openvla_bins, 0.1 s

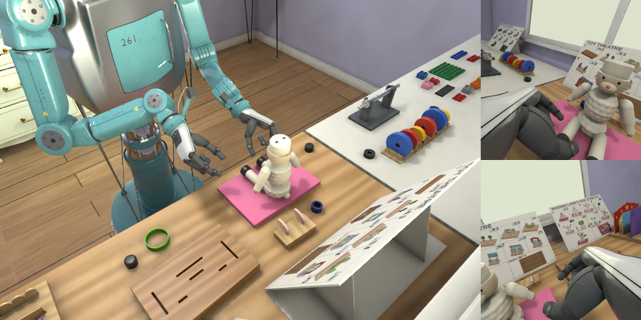R -56 10 847, 82 48 30, -13 68 -72, 28, tips 15 17 124, 15 76 126, 6 43 74. L 66 -24 973, 3 98 -21, -100 3 0, 27, tips 15 -18 124, 15 -76 125, 6 -43 75. Base. Camera 1460, -2 -73 -68

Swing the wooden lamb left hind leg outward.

128 128 128 128 128 128 74 128 128 128 128 128 128 128 128 128 130 135 132 128 128 128 73 128 128 128 128 128 128 128 128 128 128 128 128
